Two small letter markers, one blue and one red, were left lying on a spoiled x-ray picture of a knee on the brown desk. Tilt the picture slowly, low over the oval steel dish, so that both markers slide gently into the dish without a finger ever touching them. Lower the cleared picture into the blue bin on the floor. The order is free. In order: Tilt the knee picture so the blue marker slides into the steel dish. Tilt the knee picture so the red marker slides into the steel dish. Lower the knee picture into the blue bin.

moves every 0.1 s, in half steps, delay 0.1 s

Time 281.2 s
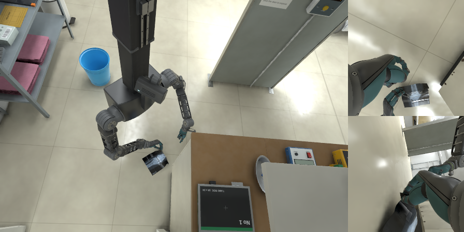C564 R537969381564566461568474568000t515541624i520553625m504550625r487547621e446873344 L576938388455547424476412459000t533422594i528390621m506460564r490463559e560863494

hold
hold
R498504496t500509497i500493498m500498499r500499500
R499508494t501500500i500499500m500499500r500499500
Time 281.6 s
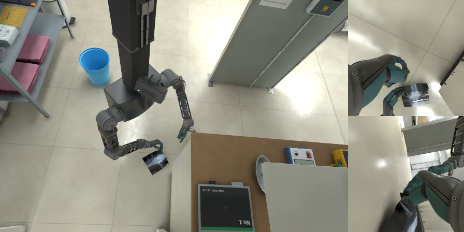C564 R537969381564566461568474568000t515541624i520553625m504550625r487547621e446873344 L576938388455547424476412459000t533422594i528390621m506460564r490463559e560863494

R499510494t500498500i500502500m500502500r500502500
R498506499t500496500i500505500m500504500r500504500
R495502504t499490500i500511500m500513500r499517500
R491496508t499478500i500517500m500523501r500525501
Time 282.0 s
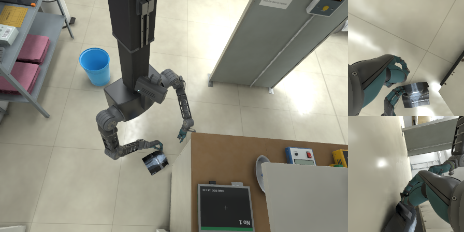C564 R537971380564566461568474568002t516538624i521557625m504553625r487550621e447873344 L576938388455547424476412459000t533422594i528390621m506460564r490463559e560863494

R484492515t500482500i500516500m500518500r500521500
R478488523t500489500m500512500r501512500
R474486528r501505499
R473484530
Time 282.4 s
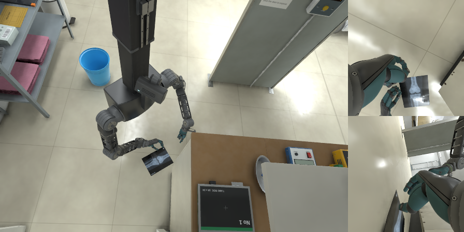C564 R533968385564566461568474568040t515519625i521574626m504574625r487573622e443874345 L576938388455547424476412460000t533422594i528390621m506460564r490463559e560863494

R474484528
R475486526r500501500
R481488518
R489492512
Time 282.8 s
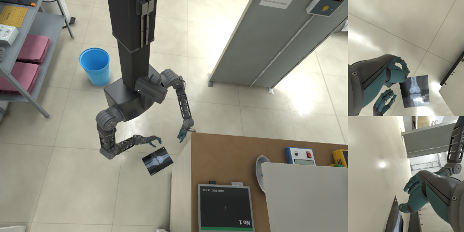C564 R528965390564566461568474568040t515519625i521574626m504574625r488575621e438874345 L576938388455547424476412459000t533422594i528390621m506460564r490463559e560863494

R495496506
hold
hold
hold
R499496494502500501500t500489500i500511500m500511500r500511500
